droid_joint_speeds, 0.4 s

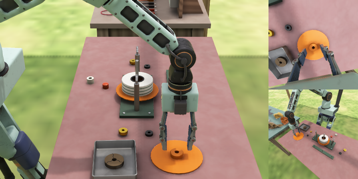R joints 22 56 21 81 -24 48 -86, 609 -82 54, 0 0 -100, 100 6 0, 60. Torso joints 395. Base. Camera 570 -1074 805, -7 86 -50, 100 8 -1

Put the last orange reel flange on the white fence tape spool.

[0.00, 0.02, -0.01, -0.01, -0.01, -0.01, 0.00, 0.57, 0.000, 0.000, 0.000, 0.000]
